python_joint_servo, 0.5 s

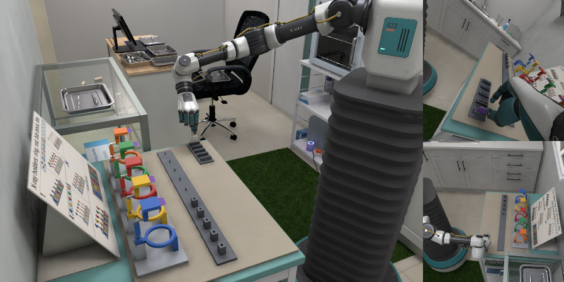R joints 3 66 61 113 -76 -88, 351 -558 85, 7 10 -99, 62 77 12, 5, tips 15 32 124, 16 61 126, 7 44 74, -10 40 66, -21 39 60. Torso joints 448. Base. Camera 1257 236 686, -69 -54 -48, -61 79 -1
arm.servo_j([0.052, 1.155, 1.062, 1.974, -1.320, -1.529])
arm.gripper.move(0.005)
arm.move_thumb(0.015, 0.032, 0.124)
arm.move_index(0.016, 0.061, 0.126)
arm.move_middle(0.007, 0.044, 0.074)
arm.move_ring(-0.010, 0.040, 0.066)
arm.move_little(-0.021, 0.039, 0.060)
torso.move(0.448)
base.move(0.000, 0.000, 0.000)

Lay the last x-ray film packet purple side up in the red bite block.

arm.servo_j([0.179, 1.051, 0.920, 1.843, -1.405, -1.605])
arm.move_thumb(0.015, 0.033, 0.124)
arm.move_index(0.016, 0.061, 0.125)
arm.move_little(-0.021, 0.039, 0.059)
